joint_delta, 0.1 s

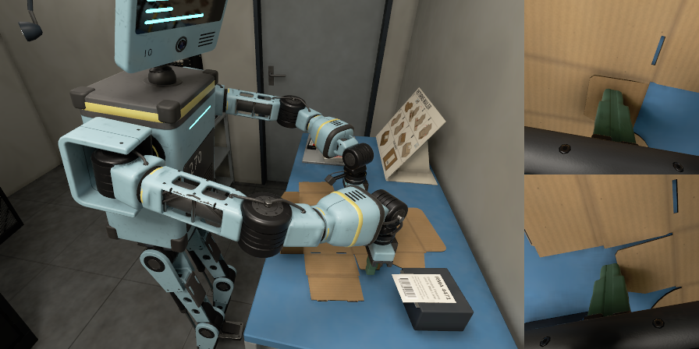R joints 87 16 -92 52 85 -80 30, 586 -166 24, -1 -1 -100, -11 99 -1, 0. L joints 88 13 -95 60 85 -79 54, 554 97 21, 0 1 -100, -10 99 1, 0. Torso joints 514. Base. Camera 408 -733 672, -16 83 -53, 99 16 -4

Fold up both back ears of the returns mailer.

R528498485515526494513500 L500500499500498503501501 T498 B500500500
